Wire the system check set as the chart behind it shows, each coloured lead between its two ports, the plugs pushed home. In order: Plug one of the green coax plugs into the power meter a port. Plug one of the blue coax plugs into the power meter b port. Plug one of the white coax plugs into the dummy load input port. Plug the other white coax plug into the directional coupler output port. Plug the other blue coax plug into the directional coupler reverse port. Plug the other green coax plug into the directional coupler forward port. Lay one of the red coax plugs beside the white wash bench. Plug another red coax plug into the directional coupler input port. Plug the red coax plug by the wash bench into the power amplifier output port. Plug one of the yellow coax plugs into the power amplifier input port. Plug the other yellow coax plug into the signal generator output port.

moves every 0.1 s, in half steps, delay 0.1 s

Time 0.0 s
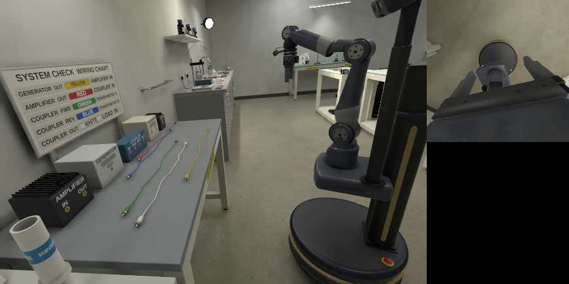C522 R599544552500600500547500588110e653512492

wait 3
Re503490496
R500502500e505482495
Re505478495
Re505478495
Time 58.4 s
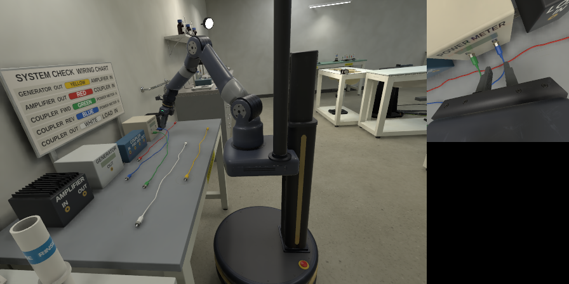C522 R410594565460591512528500596028e485488516

R556488434502556500500
R556490434502556498500
R553492436500554500500
R553496436500556500500
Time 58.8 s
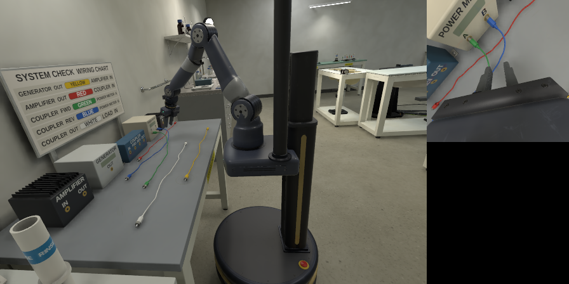C522 R423592549470591530568498574028e493477500

R556498432502556500500
R558502431502558500500
R558504431502556500500
R556506430500556500500
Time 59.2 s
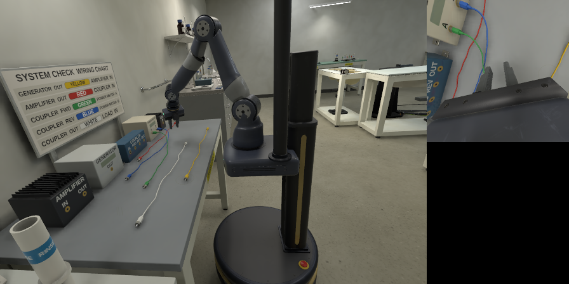C522 R436592534484590540591498540028e497474491

R556508432500556500500
R549516447500548500500
R539524464500538500500
R522526488500522500500
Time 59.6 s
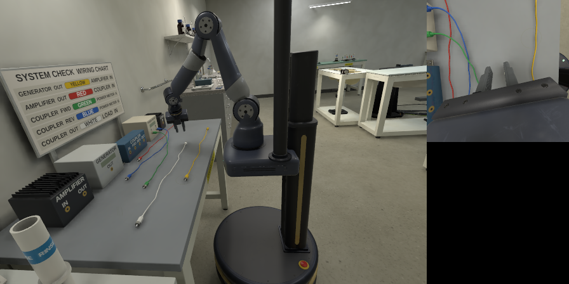C522 R446594522499590544600498508028e497474486

R511524506
R505516509498502500500
R501506504
hold
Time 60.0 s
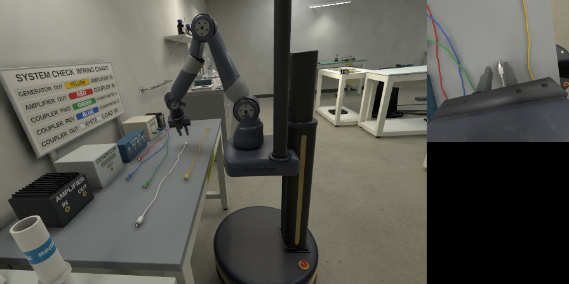C522 R449599521504590544600497497028e493475487

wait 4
R500500502
hold
hold
hold
R502514498500504500500
R503532494500508502500
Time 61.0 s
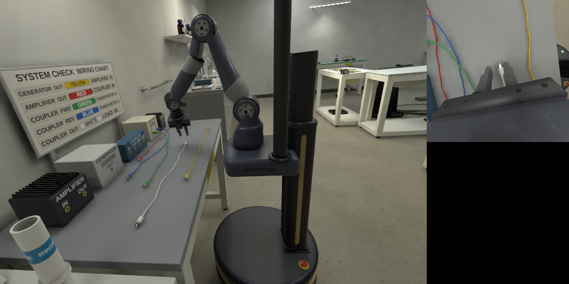C522 R449599521504590543600497498028e493475487

R501548492502510502500
R501552492502510502500
R501544496
R502532498500504500500
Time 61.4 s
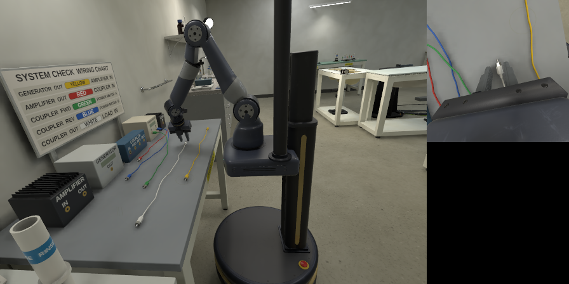C522 R449609520506590544599498490028e482481488

R502516500
hold
R502504502
hold
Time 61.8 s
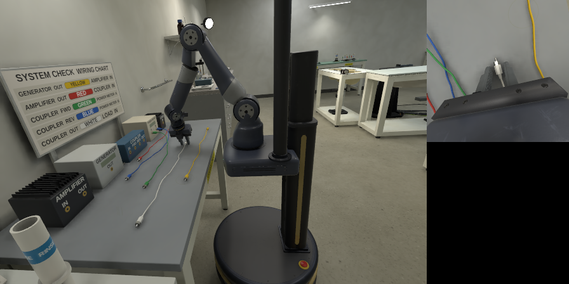C522 R449612520506590544599498489028e481482488

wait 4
R502498500
R501486494
R500472488
R499458484500498502500
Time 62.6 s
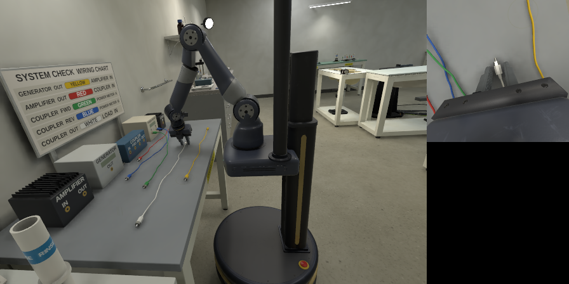C522 R449611519506590544599498489028e482482487

R499450484
R501458492500500502500
R502470498
R502486502
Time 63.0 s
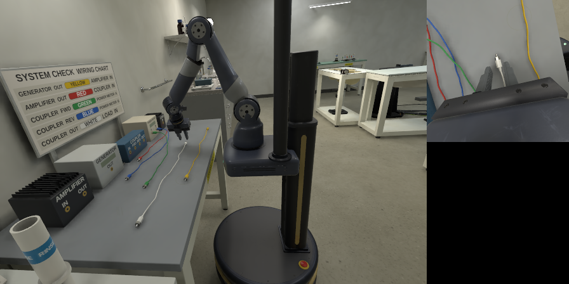C522 R449601516505590544599500490028e491476485

hold
hold
hold
R501512506
R502526512500502500500
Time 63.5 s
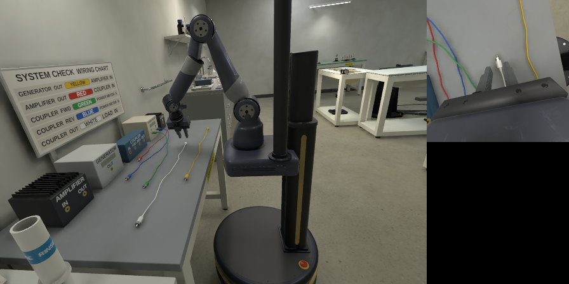C522 R449600517505590544599500489028e492476485

R502542514500504500500
R500548514
R500544510
R503530505
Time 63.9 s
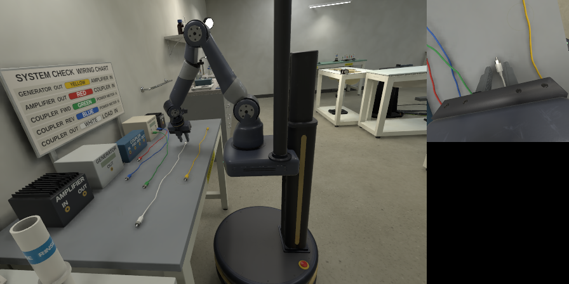C522 R449608519506590544599500488028e484480487

R502514500
hold
hold
R500502500500500502472
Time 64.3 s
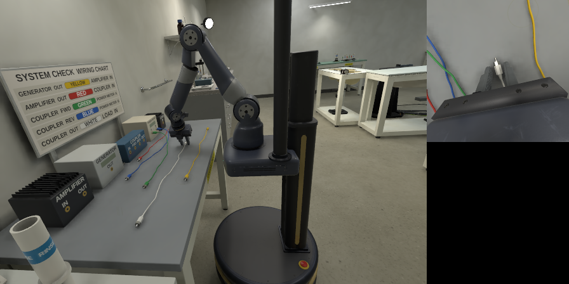C522 R449612520506590544599500488028e481482488

hold
hold
hold
hold
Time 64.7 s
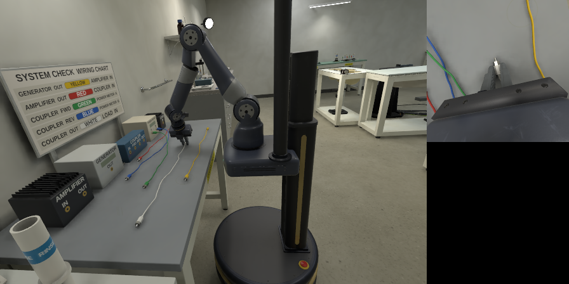C522 R449612519506590544599500487013e481482488

R500502502500500500500
hold
hold
R500484502
R497464506500498500500
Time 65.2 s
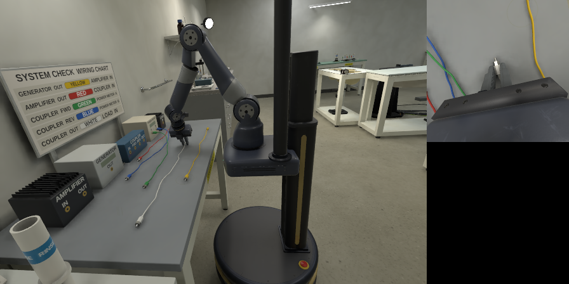C522 R449612519506590544599500487013e481482488

R492446525500488500500
R484438548500476500500
R473452575500460500500
R461468597500448500500
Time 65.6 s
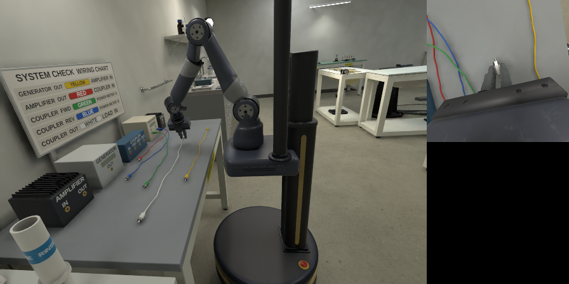C522 R447602525502590544600500497013e490477489

R458476606500444500500
R458478605500442500500
R462484595500444500500
R465488589500448500500
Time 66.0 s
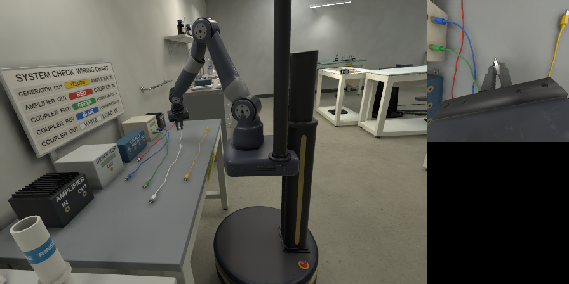C522 R437596549482590539591500541013e494477501

R466492583502452500500
R466496582502452500500
R466500582500450500500
R465502585500448500500
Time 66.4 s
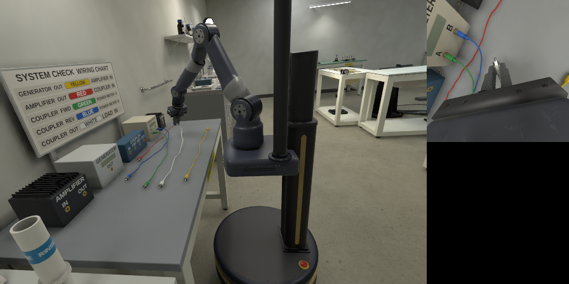C522 R430594565471590532574500567013e493481509

R465506589502446500500
R462510591502444502500
R462512595500442502500
R463512587500448500500
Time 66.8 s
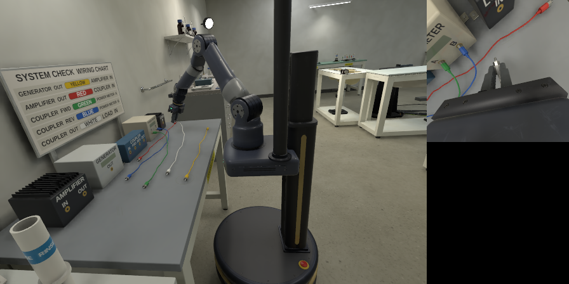C522 R422596585461590519543500590013e489490524

R463514573502458500500
R463516549502474500500
R465516527502488502500
R469514513
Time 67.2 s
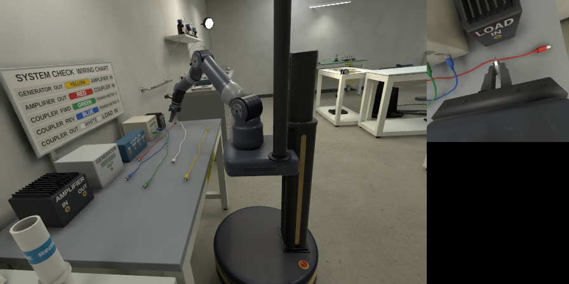C522 R414600601457590505513501599013e484506539

R475512506
R486506502
hold
hold
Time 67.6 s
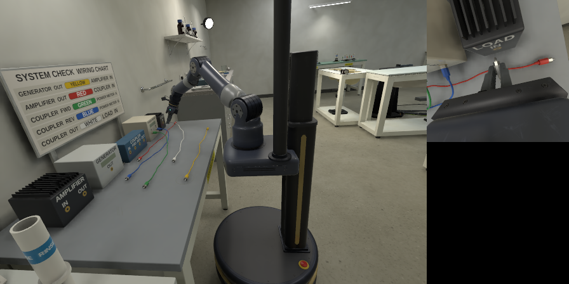C522 R408603603456590505511500599013e481512541

hold
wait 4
R500496498
R497498504
R495498507
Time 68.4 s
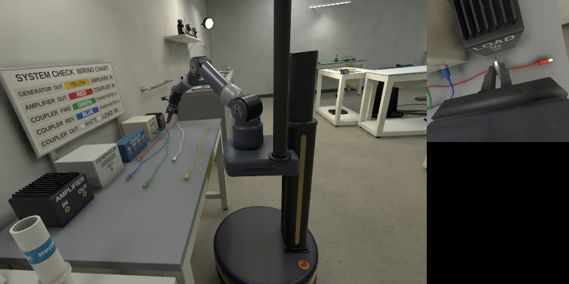C522 R408602603456590505511500599013e481512541

R495500507
R495498507
R493498507
R491498505
